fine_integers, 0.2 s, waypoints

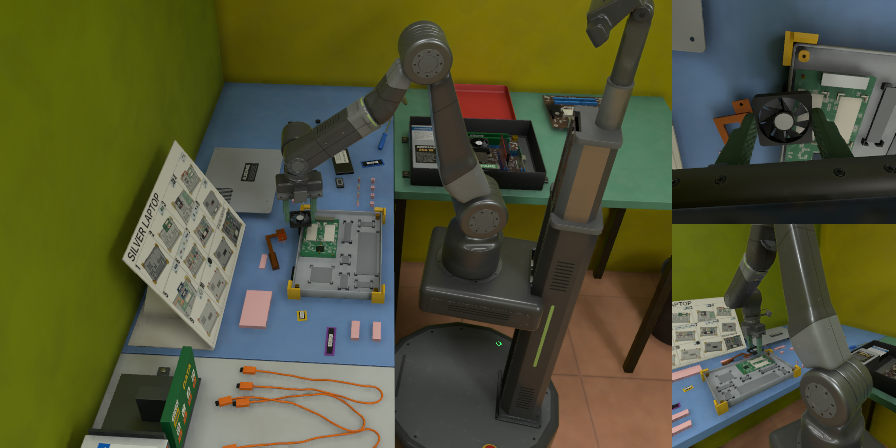R 494 54 60, 1 -1 -100, -94 -35 -1, 53. Base. Camera 95 1314 1151, 18 -74 -65, -97 -24 0
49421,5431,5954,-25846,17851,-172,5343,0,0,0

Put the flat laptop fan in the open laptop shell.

46389,10153,6006,-25304,18643,26,4346,-17,12,0
